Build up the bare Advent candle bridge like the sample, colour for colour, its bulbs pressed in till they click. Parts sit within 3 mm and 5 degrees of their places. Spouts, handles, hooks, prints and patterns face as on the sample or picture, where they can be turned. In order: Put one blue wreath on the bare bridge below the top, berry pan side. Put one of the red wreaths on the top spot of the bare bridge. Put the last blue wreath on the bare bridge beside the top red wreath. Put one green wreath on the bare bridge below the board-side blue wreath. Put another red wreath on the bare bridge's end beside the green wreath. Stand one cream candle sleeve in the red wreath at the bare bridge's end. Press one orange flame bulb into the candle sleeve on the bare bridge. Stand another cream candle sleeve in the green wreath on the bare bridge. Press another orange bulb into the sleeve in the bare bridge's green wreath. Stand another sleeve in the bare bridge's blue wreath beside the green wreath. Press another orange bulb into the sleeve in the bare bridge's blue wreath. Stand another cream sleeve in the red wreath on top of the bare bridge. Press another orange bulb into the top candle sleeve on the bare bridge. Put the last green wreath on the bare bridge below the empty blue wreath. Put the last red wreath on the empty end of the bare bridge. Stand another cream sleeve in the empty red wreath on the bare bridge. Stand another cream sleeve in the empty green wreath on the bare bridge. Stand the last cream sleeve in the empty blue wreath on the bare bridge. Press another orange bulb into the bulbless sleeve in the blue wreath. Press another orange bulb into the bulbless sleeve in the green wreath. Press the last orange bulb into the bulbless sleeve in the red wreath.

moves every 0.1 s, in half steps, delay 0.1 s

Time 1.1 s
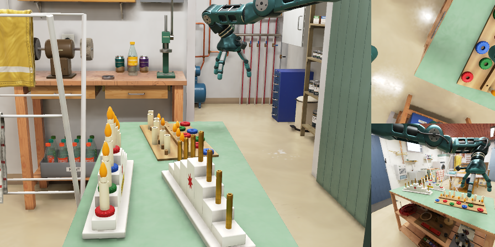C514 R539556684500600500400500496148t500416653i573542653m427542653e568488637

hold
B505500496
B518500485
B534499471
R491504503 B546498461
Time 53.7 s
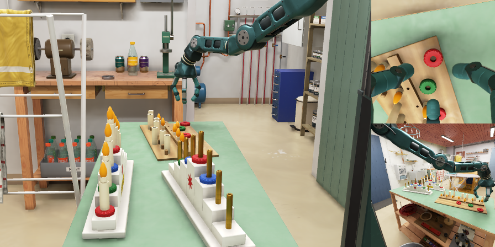C514 R496586694500600500583500444057t500463653i532518652m468518652e554517636

R500540500e500540500
R500538500e500540500
R500538500e500540500
R500540500e500540500
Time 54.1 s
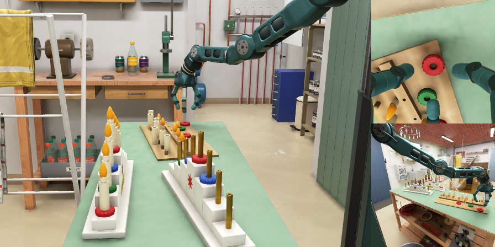C514 R496595694500600500583500444057t500463653i532518652m468518652e554525636

R500540500e500540500
R500538500e500542500
R500534500e500544500
R500526500e502546498
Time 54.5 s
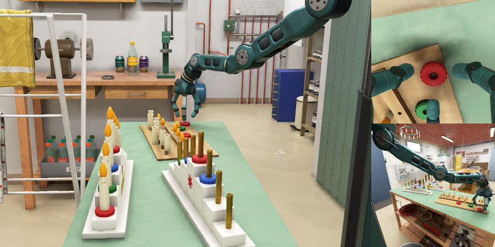C514 R496603694500600500583500444057t500463653i532518652m468518652e554534636

R500514500
hold
hold
hold
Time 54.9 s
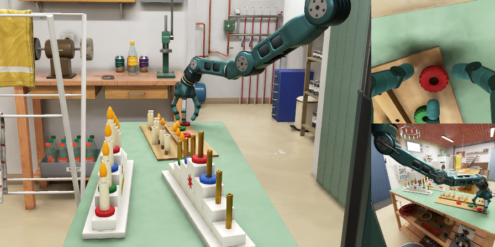C514 R496606694500600500583500444057t500463653i532518652m468518652e554539636

hold
R500512494t500504500i497498500m504498500
R500522492t500504499i496497499m505497499
R502524492t500502500i499499500m501499500
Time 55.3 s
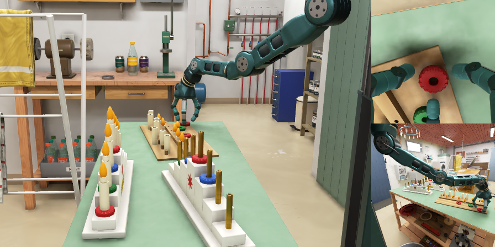C514 R496608693500600500583500444051t500466652i529517652m471517652e554540635

R500516496t500503499i497498499m504498499
R500510498t500508498i491495497m509495497
Rt500501500i499500500m501500500
Rt500502500i497498500m503498500
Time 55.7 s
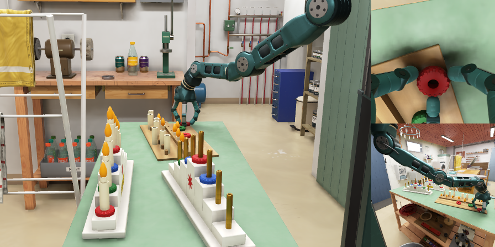C514 R496610693500600500583500444040t500471651i524514650m476514651e554540635

Rt500495502i504503502m495503502
Rt500499502i500500502m499501502
R502506500t500502501i498499501m501499501
R502508500t500503501i496498500m502499501
Rt500504500i495497500m503498501
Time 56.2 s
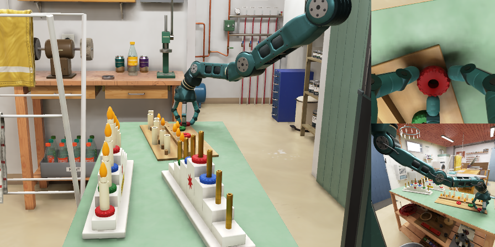C514 R496610693500600500583501444041t500471652i526515653m476514652e554540635

Rt500505500i496497500
R502510498t500503499i496498498m503498499
Rt500509496i489494494m510494495
Rt500514494i482490491m517490492
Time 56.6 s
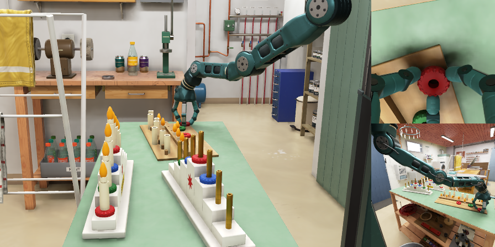C514 R496610693499600500583501444037t500473653i523513653m477513652e554540635

R502508498t500515493i480489490m518490491
R502500498498494498500t500514494m517490492
R502490496498486500500
R500482492500478500500
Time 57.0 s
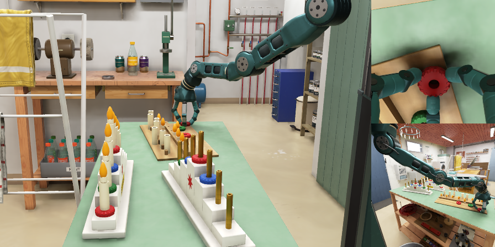C514 R496610693500600500584500446034t500475651i523513652m478513651e554540635

R500478486500470500500
R501474478500464500500
R501474470500462500500
R499476460500464500500
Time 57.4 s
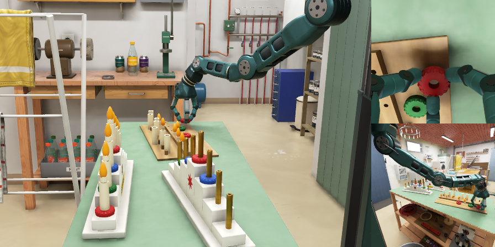C514 R496605689500600500594500467034t500475651i523513652m478513651e556543634

R499476450500464500500
R499474442498464500500
R500472434498464498500
R500472424500464498500
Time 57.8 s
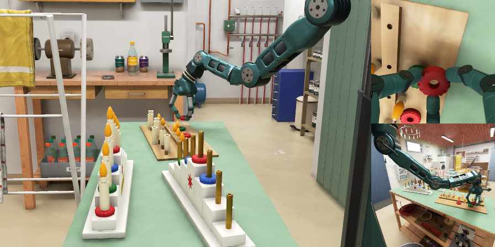C514 R496599678500600500600500493034t500475651i523513652m478513651e558549630

R498472414500464500500
R498470406498464500500
R496468398498464500500
R497470394498466498500
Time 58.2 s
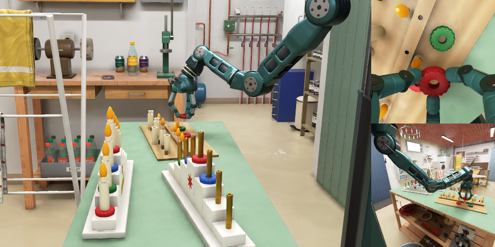C514 R495592657499600501597501523034t500475651i523513652m478513651e560557620

R499472394498470498500
R499474392498472498500
R497474392498474500500
R497476392498478500500
